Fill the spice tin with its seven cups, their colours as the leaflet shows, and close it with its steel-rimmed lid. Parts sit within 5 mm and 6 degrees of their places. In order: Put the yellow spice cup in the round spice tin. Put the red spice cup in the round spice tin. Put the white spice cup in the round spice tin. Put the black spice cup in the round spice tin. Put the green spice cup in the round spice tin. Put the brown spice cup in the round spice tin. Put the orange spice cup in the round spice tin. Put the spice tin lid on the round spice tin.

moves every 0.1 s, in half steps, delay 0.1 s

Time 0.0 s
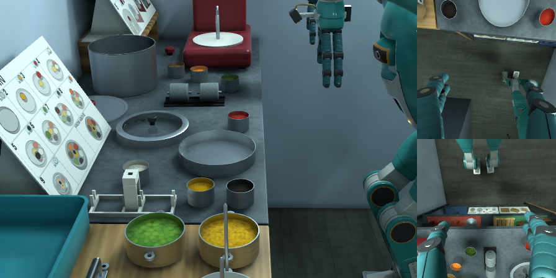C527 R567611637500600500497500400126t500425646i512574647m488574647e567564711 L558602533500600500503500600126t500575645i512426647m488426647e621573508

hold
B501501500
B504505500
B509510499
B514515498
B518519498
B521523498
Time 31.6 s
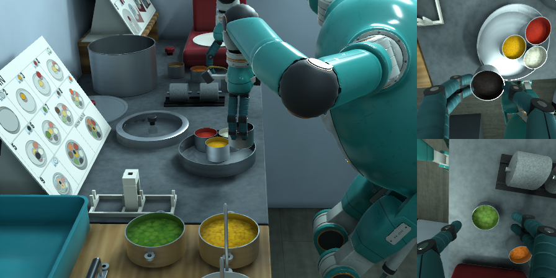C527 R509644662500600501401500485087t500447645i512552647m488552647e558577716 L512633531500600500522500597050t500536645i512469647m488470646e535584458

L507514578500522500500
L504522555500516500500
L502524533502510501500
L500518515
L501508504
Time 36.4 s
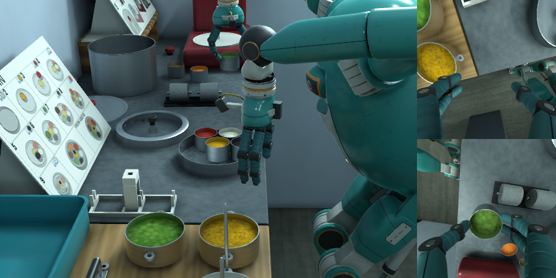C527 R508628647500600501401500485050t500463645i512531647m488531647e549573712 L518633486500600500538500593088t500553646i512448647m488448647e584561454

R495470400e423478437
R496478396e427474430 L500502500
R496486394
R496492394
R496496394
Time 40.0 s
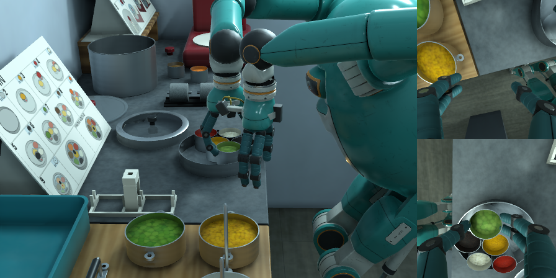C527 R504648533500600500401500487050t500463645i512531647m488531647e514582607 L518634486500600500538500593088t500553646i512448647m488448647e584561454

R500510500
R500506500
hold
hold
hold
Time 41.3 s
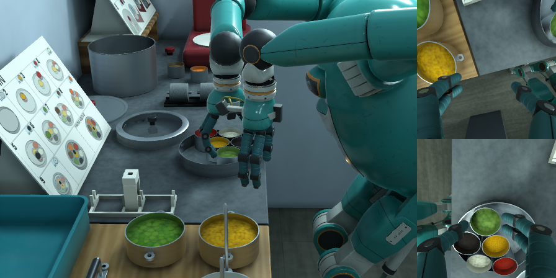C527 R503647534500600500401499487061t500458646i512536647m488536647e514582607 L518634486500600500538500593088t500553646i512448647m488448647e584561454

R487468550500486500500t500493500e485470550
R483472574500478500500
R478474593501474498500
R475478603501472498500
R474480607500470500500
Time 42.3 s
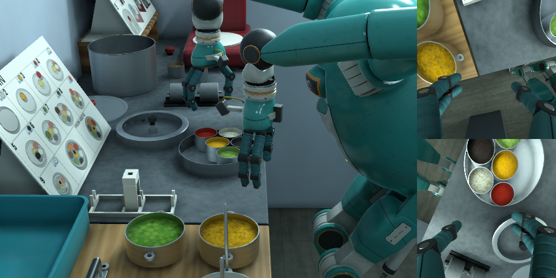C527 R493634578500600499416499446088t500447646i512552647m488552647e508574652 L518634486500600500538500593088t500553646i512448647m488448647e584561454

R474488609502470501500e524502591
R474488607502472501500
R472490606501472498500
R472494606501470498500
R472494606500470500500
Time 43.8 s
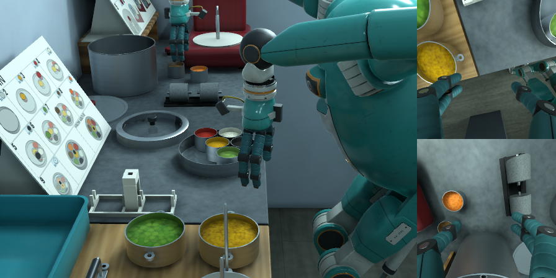C527 R472631667501600500483500401088t500447646i512552647m488552647e536579705 L518634486500600500538500593088t500553646i512448647m488448647e584561454

R475524603501470502500
R478532593501472502500
R479540579502476501500
R486540554502482501500
R492536529502488501500
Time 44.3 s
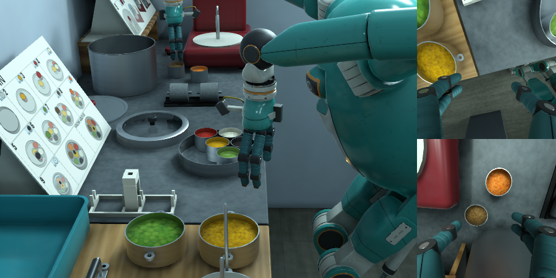C527 R466639693501600499509499400088t500447646i512552647m488552647e539584708 L518634486500600500538500593088t500553646i512448647m488448647e584561454

R496524514
R499512504500498500500
hold
hold
hold
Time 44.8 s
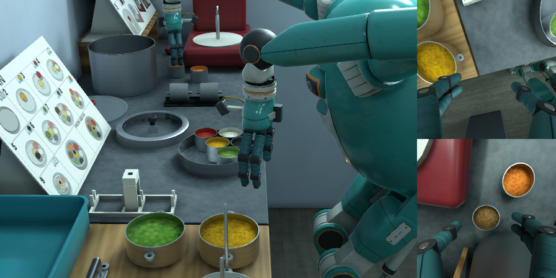C527 R465644698501600500515500401088t500447646i512552647m488552647e539586708 L518634486500600500538500593088t500553646i512448647m488448647e584561454

R501510498t500511500i500492500m500492500
R501522498t500515500i500489500m500489500
R501528498t500512500i500489500m500489500e498500499
R500526500i500488500m500488500e502502501
R500518500i500488500m500488500
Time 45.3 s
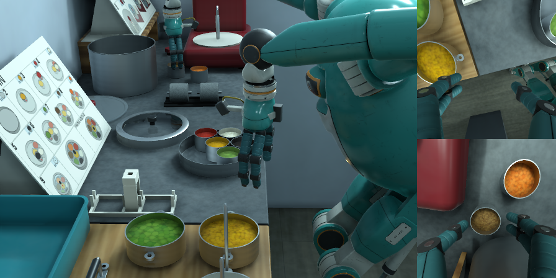C527 R465649697501600500515500401064t500460646i512541647m488542647e539587708 L518634486500600500538500593088t500553646i512448647m488448647e584561454

R500514500t500503500i500488500m500488500
Rt500511500i500495500m500495500
Rt500504500i500499500m500499500
Rt500504499i500496499m500497499
Rt500508498i500490498m500491498
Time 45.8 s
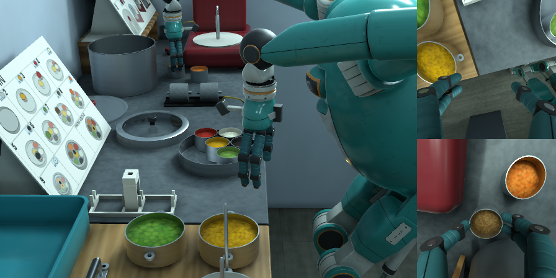C527 R465651697501600500515500401052t500463646i512532647m488532647e538588708 L518634486500600500538500593088t500553646i512448647m488448647e584561454

Rt500512497i500488497m500489497
Rm500490498
Rt500514497i500488498m500489498
R500498500
R500490500
R501480498
R502464492
R503452482499498502500
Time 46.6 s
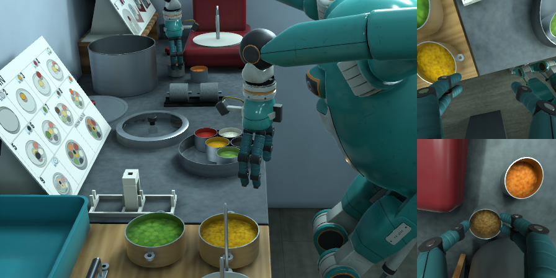C527 R465649697501600500515500401050t500463645i512531647m488530646e539587708 L518634486500600500538500593088t500553646i512448647m488448647e584561454

R506446462
R509446440500498500500
R513450419
R514458405501498498500e484476481
R514468396501496498500
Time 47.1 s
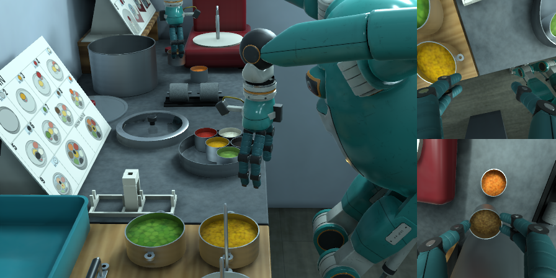C527 R467636684500600500516500401050t500463645i512531647m488530646e538582707 L518634486500600500538500593088t500553646i512448647m488448647e584561454

R516474397500496500500
R517478395
R517482393500498500500
R515488392
R516490390498496499500e460488455
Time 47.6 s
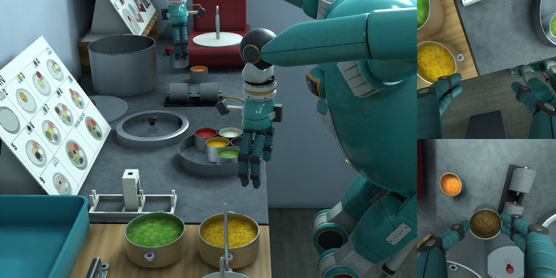C527 R472629656500600501519501402050t500463645i512531647m488530646e531579700 L518634486500600500538500593088t500553646i512448647m488448647e584562454

R515492392
R515492392500498500500
R517498393501498498500
R515496392498496499500
R515498392e464494431
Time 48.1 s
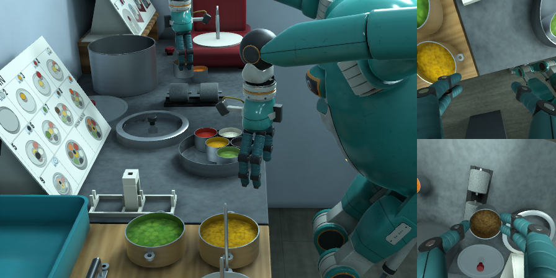C527 R476627626500600501521501402050t500463645i512531647m488530646e519577685 L518634486501600500538500593088t500553646i512448647m488448647e584561454

R515500392500498500500e466488423
R517500393500496500500e469490420
R517500393
R515504392
R516506390500498500500
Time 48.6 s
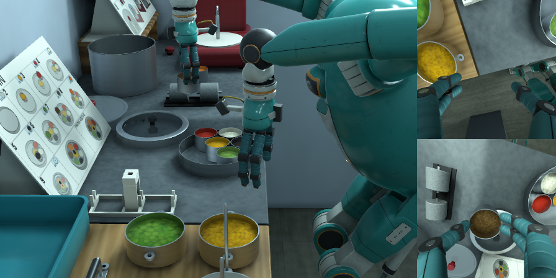C527 R480627597500600501524501403050t500463645i512531647m488530646e510575664 L518634486500600500538500593088t500553646i512448647m488448647e584561454

R518506391499496502500
R517506393e493498405
R515508394498496501500e500498403
R515510394e506502398
R515512394500498500500e514506396
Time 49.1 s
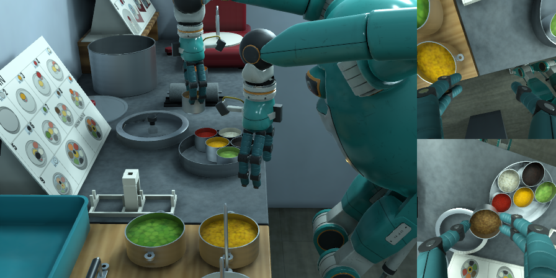C527 R484629567500600500527500404050t500463645i512531647m488530646e507576638 L518634486500600500538500593088t500553646i512448647m488448647e584561454

R517514393500498500500e522510392
R515516401499496502500e528512400
R514518415e530514409
R510518437e526516432
R507518458e518516455
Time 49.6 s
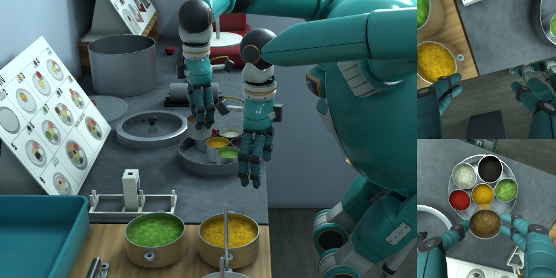C527 R488633540500600501529501404050t500463645i512531647m488530646e513579609 L518634486500600500538500593088t500553646i512448647m488448647e584561454

R502514478e510510478
R500508494e502504494
Re499496504
hold
hold
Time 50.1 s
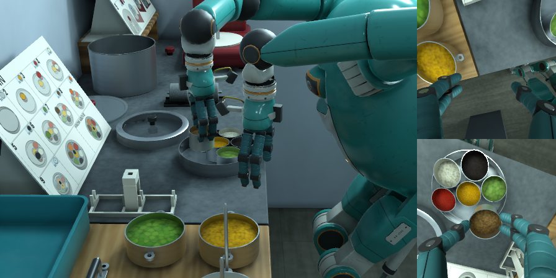C527 R489636534499600501529501404050t500463645i512531647m488530646e516581603 L518634486501600500538500593088t500553646i512448647m488448647e584561454

hold
R500500500
hold
R500502500
R502510499
R504518499500498500500
R504524501
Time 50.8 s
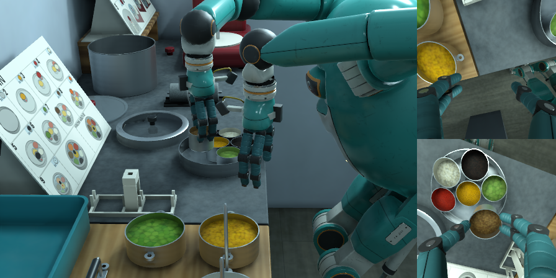C527 R489637534499600500529501404050t500463645i512531647m488530646e516581604 L518634486500600500538500593088t500553646i512448647m488448647e584561454

R502528501
R500532500
R500532500
R500530500
R500526500
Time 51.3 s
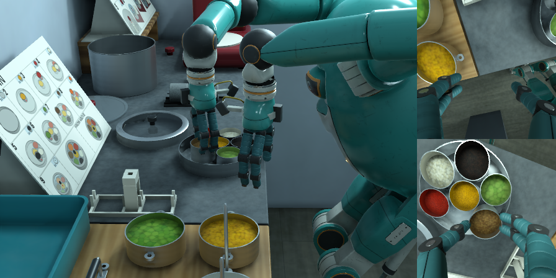C527 R489645534499600500530501405050t500463645i512531647m488530646e515585604 L518634486500600500538500593088t500553646i512448647m488448647e584561454

R500520500
R500514500
R500510500
R500506500
hold
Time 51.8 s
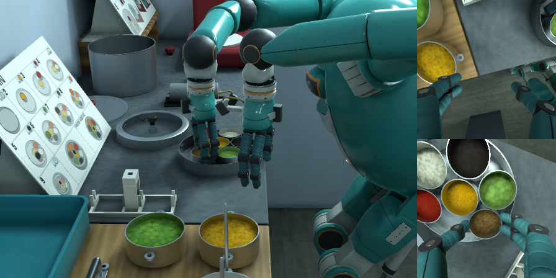C527 R489650534499600500530501405050t500463645i512531647m488530646e514588604 L518634486500600500538500593088t500553646i512448647m488448647e584561454

hold
Rt500507499i500494499m500495499
R500500500t500501500i500499500m500500501
R500498500t500499500i500502500m500502500
R500496500t500498500i500503500m500503500
R500488500t500497500i500504500m500504500
R499478502t500492500i500510500m500510500
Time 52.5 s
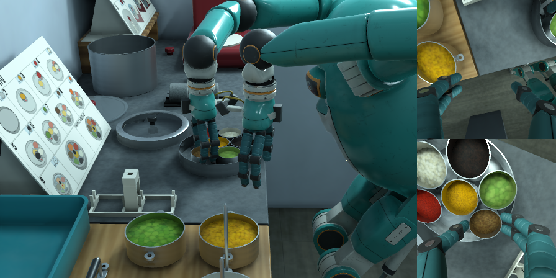C527 R489650534499600500530500405054t500461646i512533647m488532647e514588604 L518634486500600500538500593088t500553646i512448647m488448647e584561454

R499470510t500485500i500517500m500518500
R498468524t500488500i500516500m500516500
R498472549t500493500
R496476573e471476579
R495480592m500502500e471478596
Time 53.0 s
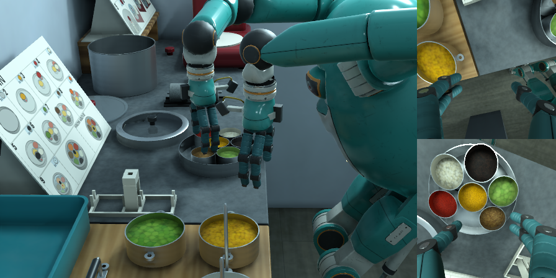C527 R489642540499600500530501405086t500447646i512550647m488550647e511584611 L518634486500600500538500593088t500553646i512448647m488448647e584561454

R495482600501500498500e476482601
R496484602e483488605
R495484606e491488607
R495488606e498490603
R493488606
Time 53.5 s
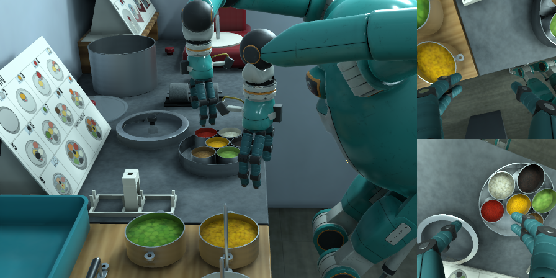C527 R488637567499600500530500405088t500447646i512552647m488552647e506579639 L518634486500600500538500593088t500553646i512448647m488448647e584561454

R493490606
R496490604
R495494606501498498500
R495494606e530494590
R494494604
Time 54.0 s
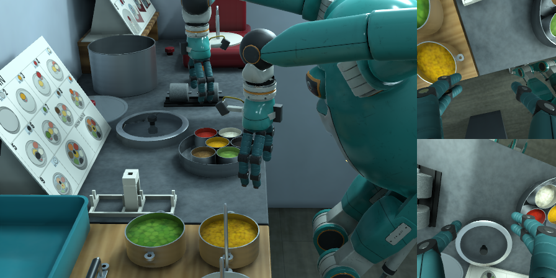C527 R487635596500600500530500405088t500447646i512552647m488552647e510579667 L518634486500600500538500593088t500553646i512448647m488448647e584562454

R494496604
R495500608
R495498608
R493498606e554494570
R494500604
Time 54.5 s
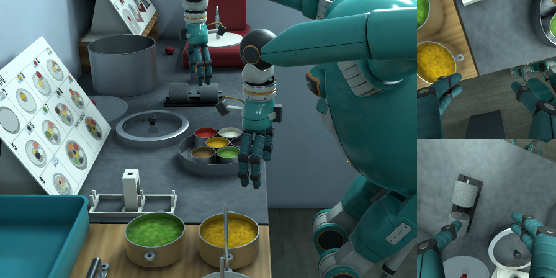C527 R486634625500600500531500405088t500447646i512552647m488552647e522579690 L518634486500600500538500593088t500553646i512448647m488448647e584561454

R496500604
R495504606500498500500
R493508606
R493510606
R494514604502500501500e551496534
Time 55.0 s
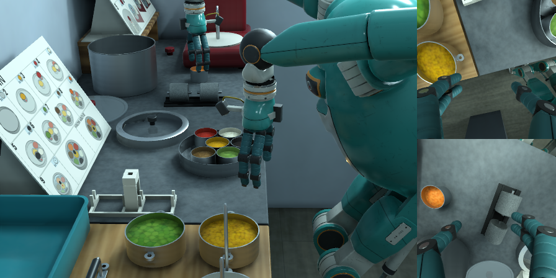C527 R484635654500600499532499405088t500447646i512552647m488552647e537580706 L518634486500600500538500593088t500553646i512448647m488448647e584561454

R494518602
R495524592
R496530580
R498532557
R497530534
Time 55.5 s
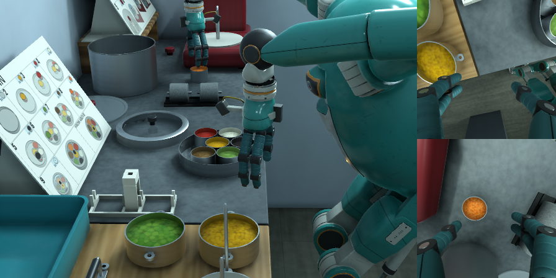C527 R483641679500600500532500405088t500447646i512552647m488552647e549581714 L518634486500600500538500593088t500553646i512448647m488448647e584561454

R498520516
R499510504
hold
hold
hold
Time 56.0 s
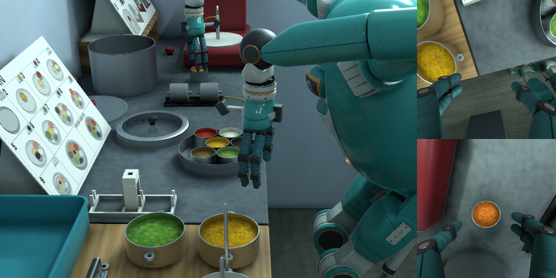C527 R483645684500600500532500405088t500447646i512552647m488552647e551582715 L518634486500600500538500593088t500553646i512448647m488448647e584561454

R500510500t500510500i500493500m500492500
R501518498t500513500i500489500m500489500
R501524498i500489500m500489500
R500524500t500506500i500489500m500488500
R500518500t500503500i500488500m500488500
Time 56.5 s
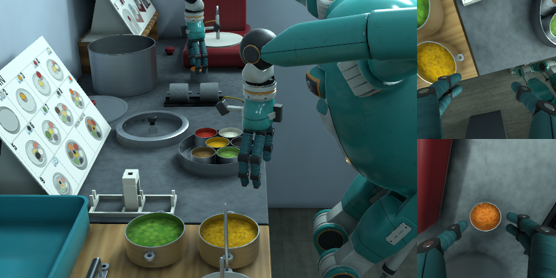C527 R483649684500600500532500405066t500458646i512541647m488541647e550583715 L518634486500600500538500593088t500553646i512448647m488448647e584561454

R500510500t500503500i500488500m500488500
Rt500511500i500495500m500495500
R500502500t500501499
Rt500505499i500495499m500497499
Rt500508498i500489497m500493498
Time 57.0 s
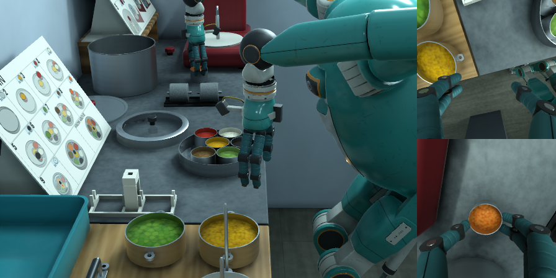C527 R483651684500600500532500405052t500462646i512533647m488530647e550584715 L518634486500600500538500593088t500553646i512448647m488448647e584561454

Rt500512498i500487497m500491498
hold
Rt500514497i500486497m500493498
hold
R500490500m500493499
R500480500
R500464494500502500500
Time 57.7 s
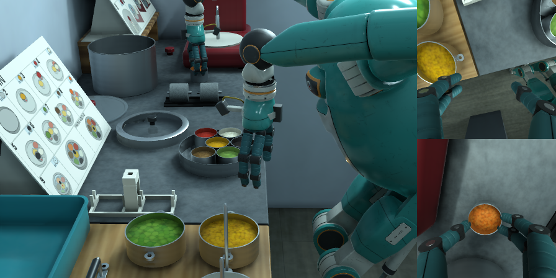C527 R483651684500600500532500405048t500464645i512532647m488526646e550584715 L518634486500600500538500593088t500553646i512448647m488448647e584561454

R500452485500504500500
R500444467500506500500
R499442446500508500500
R499444423500510500500e467480477
R498452411501512498500e456482470
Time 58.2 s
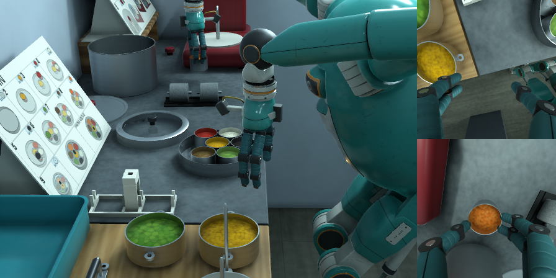C527 R483638677500600500527500404048t500464645i512532647m488526646e548581713 L518634486500600500538500593088t500553646i512448647m488448647e584561454

R499462401501512498500e449486464
R497470398500510500500e446490459
R498478396500510500500e446490455
R499480392498512499500e443490448
R499484392498512499500e443492442
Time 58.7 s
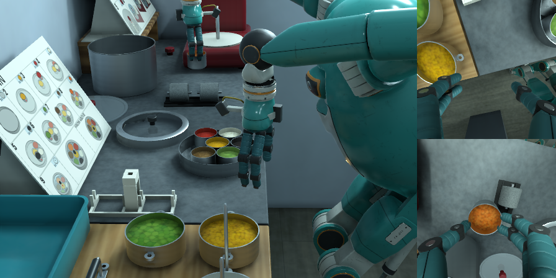C527 R482628651500600501517501401048t500464645i512532647m488526646e534577703 L518634486500600500538500593088t500553646i512448647m488448647e584561454

R498488394500512500500e444492436
R498492394500510500500e444492428
R498492394498510499500e451492427
R499496392498512499500e454492422
R498498394500512500500e459492419
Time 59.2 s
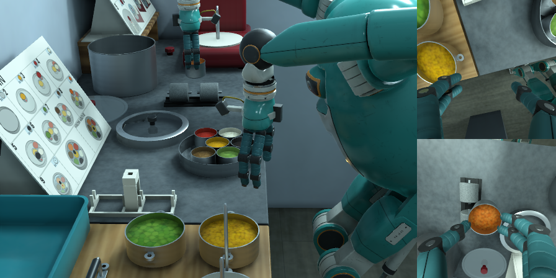C527 R482625621500600500507500400048t500464645i512532647m488526646e519574685 L518634486500600500538500593088t500553646i512448647m488448647e584561454

R497500392500510500500e462496414
R497502392499510502500e468494409
R499508392499512502500
R498504394498512501500
R498510394498512499500
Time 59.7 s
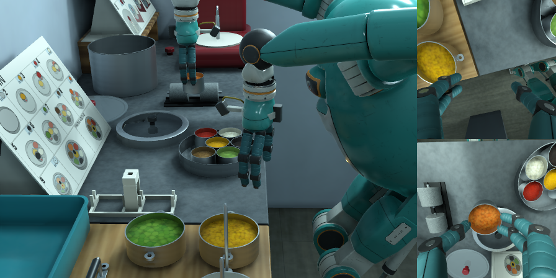C527 R481625592500600501496501400048t500464645i512532647m488526646e509573660 L518634486500600500538500593088t500553646i512448647m488448647e584561454

R497512392500510500500
R498514394500510500500e498504394
R498518396499512502500e508504399
R498522402498510501500e510510404
R499528415498508501500
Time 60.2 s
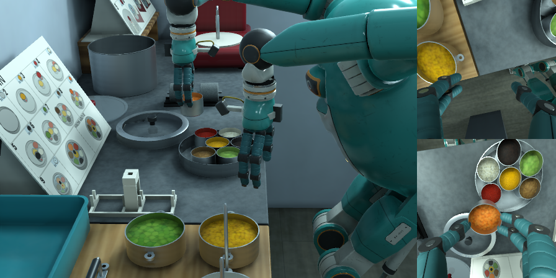C527 R480629563501600500485501401048t500464645i512532647m488526646e508575632 L518634486500600500538500593088t500553646i512448647m488448647e584561454

R499526440499508502500
R499526463
R498518483
R499510496
hold
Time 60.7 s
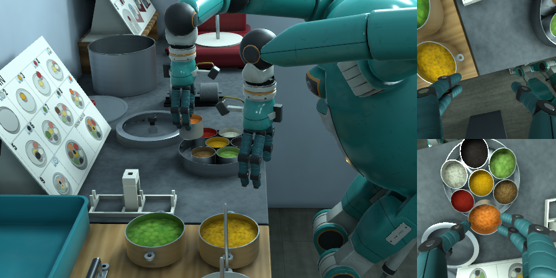C527 R480636548500600500480500402048t500464645i512532647m488526646e510579616 L518634486500600500538500593088t500553646i512448647m488448647e584561454

hold
R500500500
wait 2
R502508499500502500500
R502518499
R502526499
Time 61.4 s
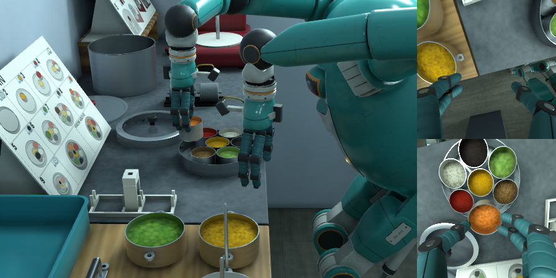C527 R480637548500600500479500402048t500464645i512532647m488526646e510580616 L518634486500600500538500593088t500553646i512448647m488448647e584561454

R501528498
R501530498
R500532500
R502530501
R502526501
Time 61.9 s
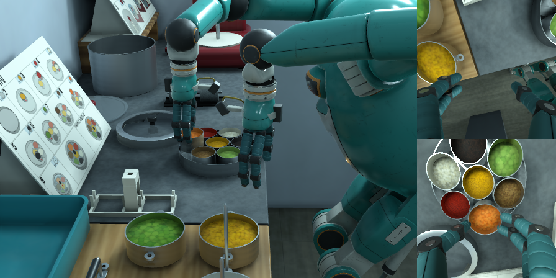C527 R480645548500600500479500402048t500464645i512532647m488526646e509585617 L518634486500600500538500593088t500553646i512448647m488448647e584561454

R500520500
R498514499
R498508499
R499506502
hold
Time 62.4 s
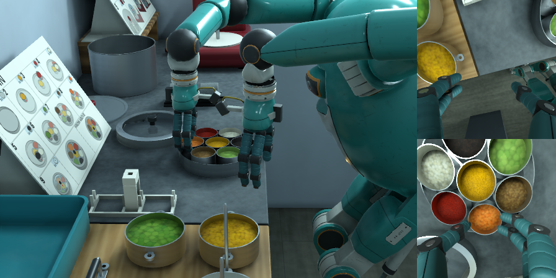C527 R480650548500600500479500402048t500464645i512532647m488526646e509588617 L518634486500600500538500593088t500553646i512448647m488448647e584561454

hold
Rt500513498m500492498
hold
Rt500510498i500489498m500494498
Rt500504500i500496500m500498500
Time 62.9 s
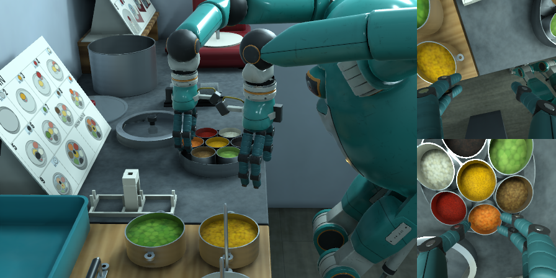C527 R480650548500600500479500402048t500464645i512532647m488526646e509588617 L518634486500600500538500593088t500553646i512448647m488448647e584561454

R500500500t500499500i500501500m500501500
R500498500t500498500i500502500m500502501
R500494500t500497500i500503500m500504501
R501486498i500503500m500504500
R500478500t500498500e503482503
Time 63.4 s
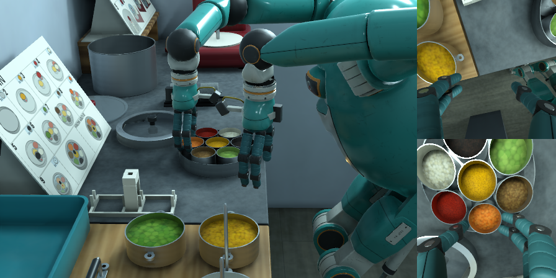C527 R480649548500600500479500402054t500461645i512534647m488528647e509587617 L518634486500600500538500593088t500553646i512448647m488448647e584561454

R497468505t500499500i500502500m500505500e503474505
R490462514t500502500m500507500
R476464535
R463468556
R450478574
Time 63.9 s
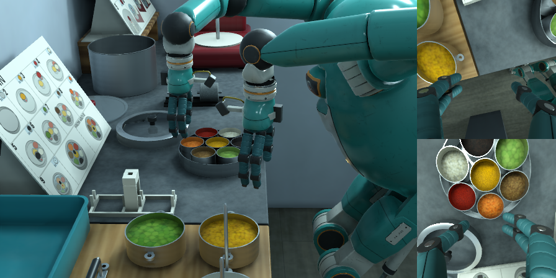C527 R476640554500600500479500402058t500461645i512536647m488536646e509582620 L518634486500600500538500593088t500553646i512448647m488448647e584561454

R443486584
R442496588500498500500
R442504588e492502556
R446510581e494504546
R453514569e497508536
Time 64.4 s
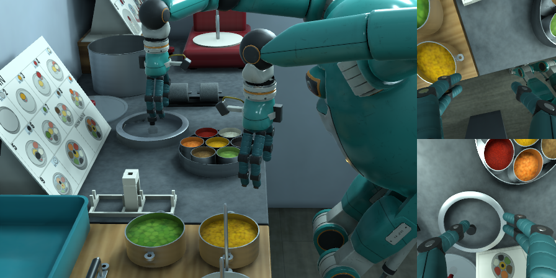C527 R461639577500600500480500402058t500462645i512537647m488537646e506582636 L518634486500600500538500593088t500553646i512448647m488448647e584561454

R466522551
R477524533
R490520514
R497510503
hold
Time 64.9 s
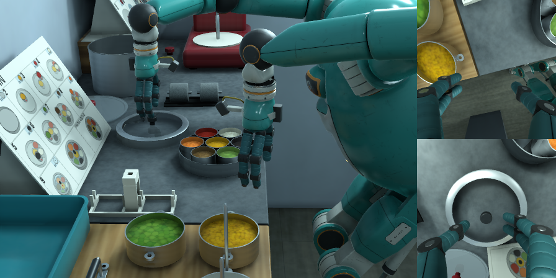C527 R455644587500600500480500402058t500462645i512537647m488537646e505585642 L518634486500600500538500593088t500553646i512448647m488448647e584561454

hold
hold
R501510498t500508500i500491500m500492500
R499522496t500512500i500488500m500488500
R499528496t500512500i500488500m500488500
R501526498t500512500i500487500m500488500
